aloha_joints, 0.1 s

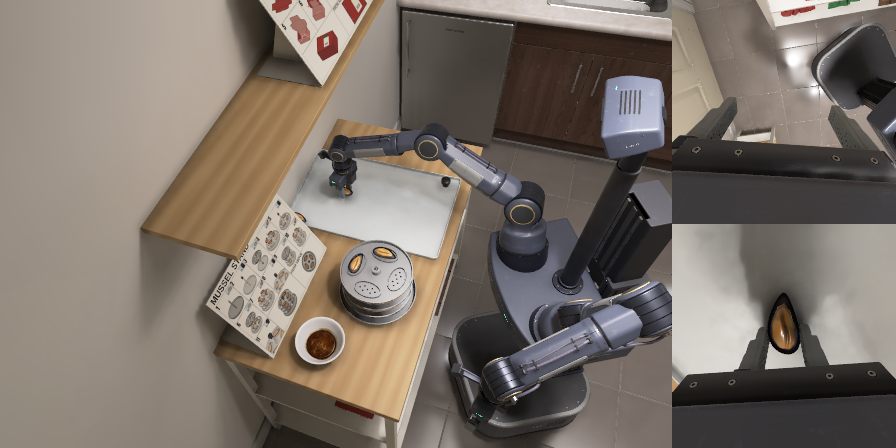R joints 29 54 -1 43 -17 73 17, 572 -527 29, 0 -1 -100, -68 -73 0, 36. L joints -6 2 -21 106 -16 65 -54, 377 343 181, 6 -6 -100, -70 -71 0, 110. Torso joints 512. Base. Camera 664 682 1503, -2 -59 -81, -98 16 -10
[-0.107, 0.041, -0.371, 1.846, -0.272, 1.129, -0.949, 1.00, 0.505, 0.950, -0.024, 0.744, -0.299, 1.274, 0.292, 0.33, 0.512, 0.000, 0.000, 0.000]

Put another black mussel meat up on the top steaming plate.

[-0.108, 0.041, -0.371, 1.846, -0.272, 1.129, -0.949, 1.00, 0.497, 0.931, -0.025, 0.732, -0.297, 1.307, 0.289, 0.29, 0.512, 0.000, 0.000, 0.000]
